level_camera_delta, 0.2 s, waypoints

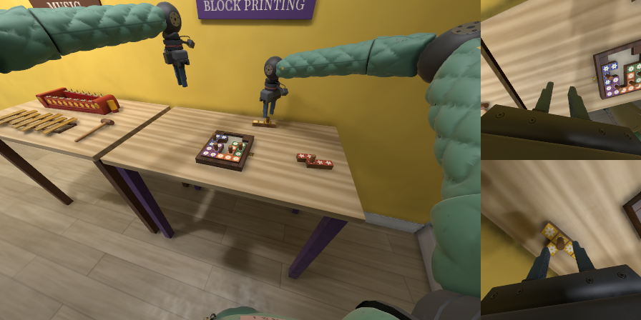R 145 367 781, 0 100 0, -71 0 -70, 44. L -252 209 744, 0 100 0, 67 0 -74, 30. Camera 441, 0 66 75, 100 0 0

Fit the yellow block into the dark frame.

R500520500500499500500 L500500500500501500500
